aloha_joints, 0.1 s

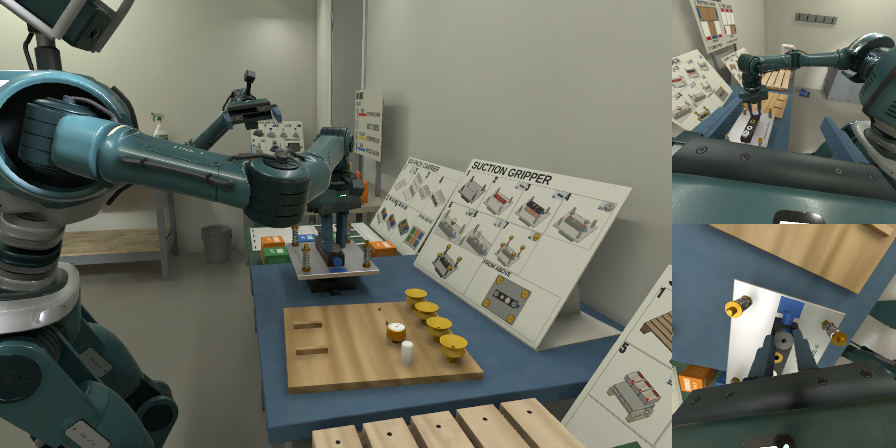R joints 74 35 -71 90 -103 99 126, 506 -173 108, 0 0 -100, -96 -27 0, 26. L joints 51 38 -19 98 -55 85 -53, 434 126 351, -15 -96 -22, -97 18 -14, 110. Torso joints 405. Base. Camera 106 -963 386, 44 86 -26, 89 -45 1
[0.897, 0.667, -0.327, 1.712, -0.953, 1.491, -0.920, 1.00, 1.289, 0.617, -1.241, 1.571, -1.804, 1.731, 2.200, 0.23, 0.405, 0.000, 0.000, 0.000]

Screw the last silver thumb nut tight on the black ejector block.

[0.897, 0.667, -0.327, 1.712, -0.953, 1.491, -0.920, 1.00, 1.265, 0.609, -1.206, 1.570, -1.826, 1.753, 2.691, 0.18, 0.405, 0.000, 0.000, 0.000]
